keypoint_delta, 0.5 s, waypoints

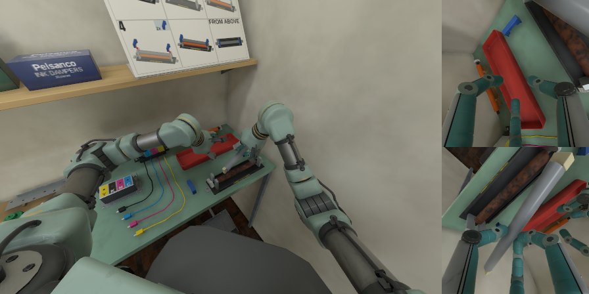R 89 425 452, -26 88 39, -72 -45 54, 15, tips 0 -23 146, 6 9 142, -6 10 141. L -48 439 477, 24 80 55, 49 39 -78, 48, tips 0 32 147, 28 -16 146, -28 -16 146. Base. Head 16 42. Camera 558, 0 67 74, 100 0 0

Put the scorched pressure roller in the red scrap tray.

R520459532494493511506511481t500517493i493490494m506490494 L510504492t500500500i500500500m500500500 B500500500
